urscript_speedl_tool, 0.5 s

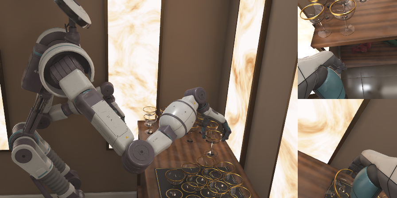R 360 814 1527, 0 100 1, 100 0 -5, 74, tips 22 12 153, 30 107 155, 6 106 155. L -195 986 1907, -31 87 -39, -81 -46 -37, 119, tips 21 14 152, 30 -130 154, 6 -130 154. Base. Camera 1732, 1 38 93, 100 -4 0

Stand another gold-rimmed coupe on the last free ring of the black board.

speedl(in_tool([-0.094, 0.070, 0.091, 0.00, 0.01, 0.21]), a=5) # right
rq_move(128) # right
set_thumb([0.000, 0.000, 0.000]) # right
set_index([0.000, 0.000, 0.000]) # right
set_middle([0.000, 0.000, 0.000]) # right
speedl(in_tool([0.000, 0.000, 0.000, 0.00, 0.00, 0.00]), a=5) # left
rq_move(0) # left
set_thumb([0.000, 0.000, 0.000]) # left
set_index([0.000, 0.000, 0.000]) # left
set_middle([0.000, 0.000, 0.000]) # left
set_base([0.000, 0.000, 0.000])
